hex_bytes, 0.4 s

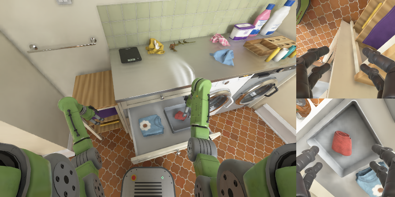R 279 673 412, 2 100 5, -34 6 -94, 97, tips 18 -57 147, 18 56 147, -18 56 147, -18 -56 147. L -356 718 375, 23 95 21, -68 0 73, 60, tips 18 38 147, 18 -38 146, -18 -38 147, -18 38 147. Base. Head 0 53. Camera 842, 0 80 60, 100 0 0

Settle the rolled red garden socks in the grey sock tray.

A6D8885D77B28057910007FF77680280088E7F780088E7F78007727F780080080080080080086E800800800800800800800800800800800800800800800800800
